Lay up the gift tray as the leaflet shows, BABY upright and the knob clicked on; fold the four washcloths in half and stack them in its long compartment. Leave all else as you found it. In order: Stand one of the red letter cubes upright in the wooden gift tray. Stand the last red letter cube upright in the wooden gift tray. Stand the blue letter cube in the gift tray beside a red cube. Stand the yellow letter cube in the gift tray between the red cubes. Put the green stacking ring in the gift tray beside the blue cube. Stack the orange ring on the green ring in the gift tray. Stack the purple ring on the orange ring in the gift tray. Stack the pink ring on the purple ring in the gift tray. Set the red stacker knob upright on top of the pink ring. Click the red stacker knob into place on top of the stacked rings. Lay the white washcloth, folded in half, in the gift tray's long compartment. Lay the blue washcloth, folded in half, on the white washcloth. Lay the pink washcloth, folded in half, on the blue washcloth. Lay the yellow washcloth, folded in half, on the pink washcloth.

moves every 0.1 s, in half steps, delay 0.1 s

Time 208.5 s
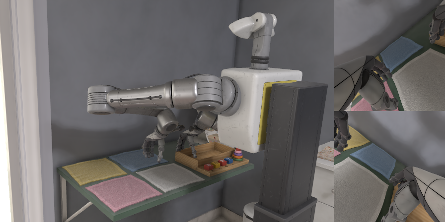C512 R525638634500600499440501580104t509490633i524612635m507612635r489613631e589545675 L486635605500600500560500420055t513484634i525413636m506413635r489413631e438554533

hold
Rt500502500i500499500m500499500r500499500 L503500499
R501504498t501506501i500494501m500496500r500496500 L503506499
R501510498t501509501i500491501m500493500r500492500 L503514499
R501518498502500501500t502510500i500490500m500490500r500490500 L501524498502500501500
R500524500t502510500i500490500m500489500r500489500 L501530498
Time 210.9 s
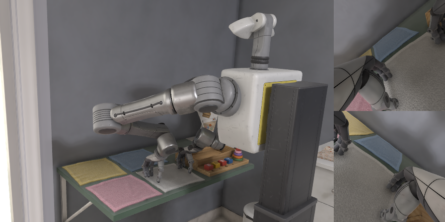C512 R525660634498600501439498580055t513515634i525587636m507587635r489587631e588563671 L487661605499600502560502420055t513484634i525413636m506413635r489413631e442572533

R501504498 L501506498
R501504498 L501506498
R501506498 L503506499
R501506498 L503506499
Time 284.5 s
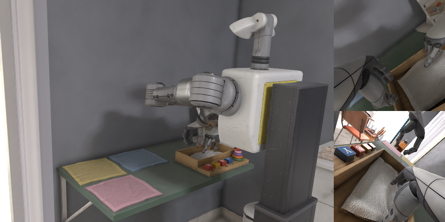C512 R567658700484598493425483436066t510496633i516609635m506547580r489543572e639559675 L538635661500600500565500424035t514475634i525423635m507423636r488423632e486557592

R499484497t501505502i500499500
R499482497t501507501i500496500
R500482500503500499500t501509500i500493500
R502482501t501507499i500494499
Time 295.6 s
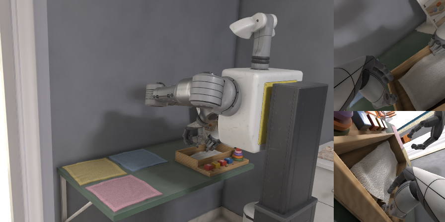C512 R569660712467589531425495434018t515526634i516575636m507547580r489543571e654563670 L538634661500600500565500424035t514475634i525423635m507423636r488423632e486557592

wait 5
Rt500503499i500497499
Rt501507499i501492499m500500499r500500498
R499500497t501512497i502488497m500500497r500500497
Rt501517496i502485496m500500496r500500497
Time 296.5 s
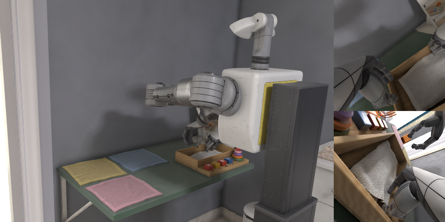C512 R569660712467589531425495434016t515527634i516573635m507547580r489544571e654563670 L538635661500600500565500424035t514475634i525423635m507423636r488423632e486557592

Rt501515496i502487496r500500497
Rt499504499i500496499m500500497r500500497
R502500497t499500501m500500497r500500497
Rt499498501i500501501m500500497r500500497
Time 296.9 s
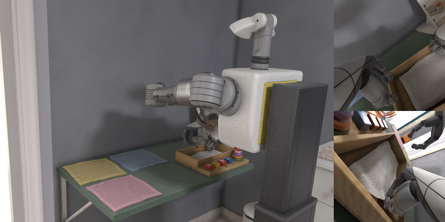C512 R569661712467589531425495434000t517541631i518561632m507547575r489544567e654563670 L538635661500600500565500424035t514475634i525423635m507423636r488423632e486557592

Rt499497501i500503501m500500497r500501497
R499500497t499497501i500503502m500500497
Rt499497501m500501498r500501499
Rt499496501i499503501m500501500
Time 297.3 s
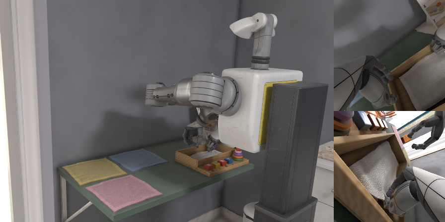C512 R569660712467589531425495434000t517539632i518562633m507547571r489545563e654563670 L538634661500600500565500424035t514475634i525423635m507423636r488423632e486557592

R499502497t499498501m500501502r500500501
Rt499498501i499503501m499500503r500500502
Rt500502500i500498500r500500503
Rt500508498i501492498m500500501r500500501
R499500497t501512496i502488496m500501498r500501498
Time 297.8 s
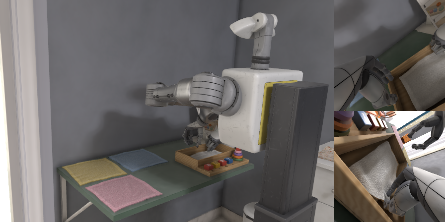C512 R569660712467589531425495434001t517538633i517564634m507547573r489545565e654563670 L538634661500600500565500424035t514475634i525423635m507423636r488423632e486557592

Rt500510497m500500497
Rt500509497i501491497m500500497r500501497
Rt500510497m500500497r500501497
R501502498t500510497i501491497
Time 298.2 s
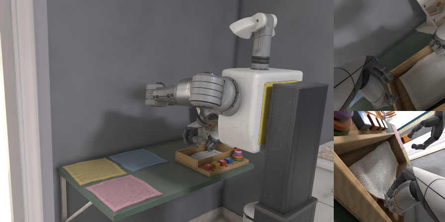C512 R569660712467589530425495434000t517542632i518560633m507548570r489546562e654563670 L538635661500600500565500424035t514475634i525423635m507423636r488423632e486557592

Rt501510497i502490497m500501498
R499500497t501511496
Rt501511496i502489496
Rt501511496
R501502498t501511496
Rt501511496i502489496
Rt501511496
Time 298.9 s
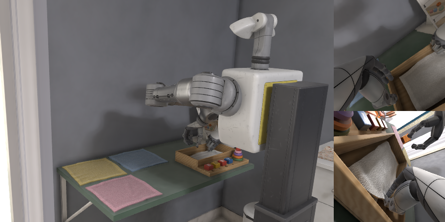C512 R569660712467589530425495434000t517542632i518559634m507549568r489546561e654563670 L538634661500600500565500424035t514475634i525423635m507423636r488423632e486557592

Rt501511496
Rt501511496
Rt501511496
Rt501511496
R499500497t501511496
Rt501511496
Rt501511496
R502498497t501512496
R502494497t501512496
R502486497t501511496
R500478496501500498500t500509497i501490497
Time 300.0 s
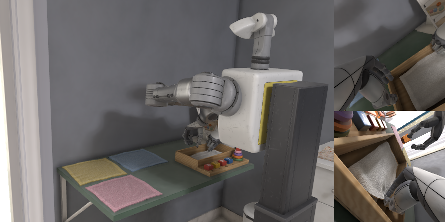C512 R569660712467589530425495434000t517543632i518559634m507549568r489546561e654563670 L538635661500600500565500424035t514475634i525423635m507423636r488423632e486557592

R502470492t500504499i500495499
R504464490501502498500t500502499i500497499
R505460489501502498500t500504499i500497499
R506462490t500504499m500500501
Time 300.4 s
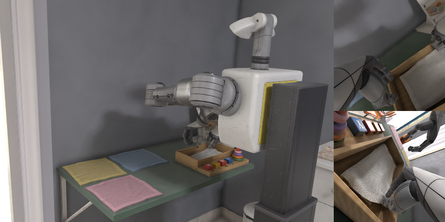C512 R570654711468589531425496434000t517541633i518559634m507549568r489546561e656558670 L538634661500600500565500424035t514475634i525423635m507423636r488423632e486557592

R508464486499500497500t500504499
R508464486499500497500t500504499
R509464482499500497500t500504499i501496499
R511466481499500497500t500504499
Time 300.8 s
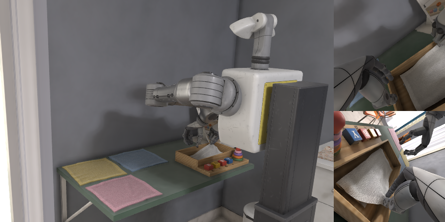C512 R571647709470590532424498435000t517542633i518559634m507549569r489546561e659552670 L538635661500600500565500424035t514475634i525423635m507423636r488423632e486557592

R513466480499500497500t500504499
R514468478499500497500t500504499
R516472474t500504499i500496499
R517476473499500497500t500504499i500495499
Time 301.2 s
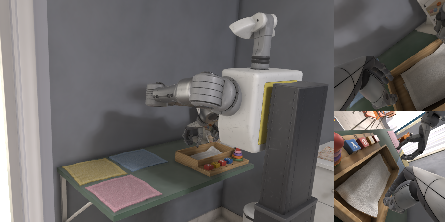C512 R574641705472591532424499435000t518544633i518558634m507549569r489546561e663545669 L538635661500600500565500424035t514475634i525423635m507423636r488423632e486557592

R517480473t499496502i499504502m500498512r500497511
R511486481t500499502i500500502
Rt500501501i500498501
Rt501504500i501495499
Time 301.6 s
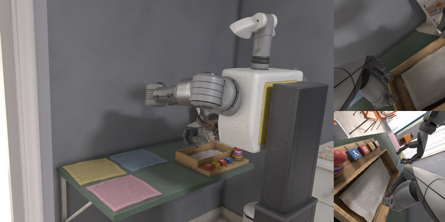C512 R577638700473591532424500435000t517542635i517560637m507546579r489543570e667541667 L538634661500600500565500424035t514475634i525423635m507423636r488423632e486557592

R499498497t500504499i501494498m500501500
Rt500501500i501500500m500500501
Rt497487502i499515503m499502516r500498508
Rt496476503i501537503m498514538r499502530
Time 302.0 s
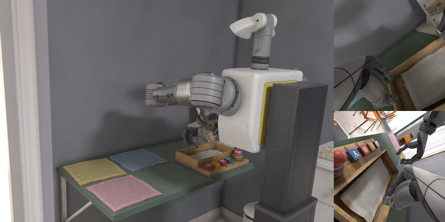C512 R577638701473591531424500435000t517544635i518557636m507547580r489543571e667541667 L538635661500600500565500424035t514475634i525423635m507423636r488423632e486557592

Rt493456500i504544500m499547550r497534555
Rt494461498i507538497m500562537r499560550
Rt496470495m501551516r499566527
Ri503514497m501522503r502534506
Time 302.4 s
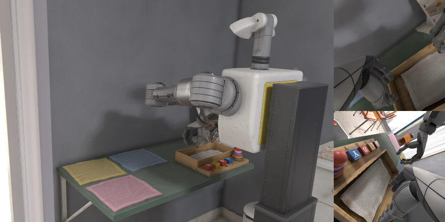C512 R577638701473591531424500435084t510500636i523603638m506598636r487585631e667541667 L538635661500600500565500424035t514475634i525423635m507423636r488423632e486557592

Rm501508499r501514498
Rt500501500i501503499m500500499 Lt500498500i500501500m500501500r500501500
R499496497500502500500t501507501i500497500m500497499r500499499 Lt501494500i500504500m500505500r500505500
R499496497498506499500t502510501i500493500m500492500r500494500 Lt501491500i500508500m500508500r500508500
